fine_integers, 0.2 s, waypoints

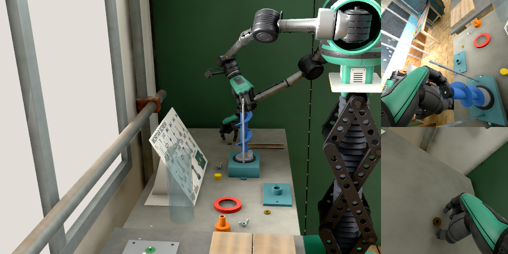R 524 -260 31, 0 0 -100, 97 -25 0, 26, tips 15 18 124, 15 75 125, 6 43 74, -10 40 66, -21 39 59. L 406 38 277, -19 -13 -97, 56 -83 0, 26, tips 15 -26 124, 24 -66 126, 7 -67 126, -10 -40 66, -21 -39 59. Base. Camera 165 1783 795, 25 -91 -32, -97 -25 -5
52384,-26036,3071,24837,19175,11,2595,1497,1833,12445,1490,7516,12490,632,4341,7400,-958,4011,6581,-2107,3945,5946,40598,3779,27676,29192,8994,-3366,2602,1497,-2552,12447,2389,-6617,12568,656,-6689,12566,-1021,-4036,6585,-2128,-3921,5922,0,0,0

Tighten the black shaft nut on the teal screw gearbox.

52422,-26035,3083,24834,19179,41,2600,1527,1849,12440,1495,7539,12484,631,4367,7377,-964,4015,6537,-2165,3947,5956,40817,3872,27819,28924,9901,-3298,896,1574,-3300,12267,2345,-6021,12444,664,-6173,12435,-1031,-4037,6514,-2071,-3872,5955,-56,-10,2
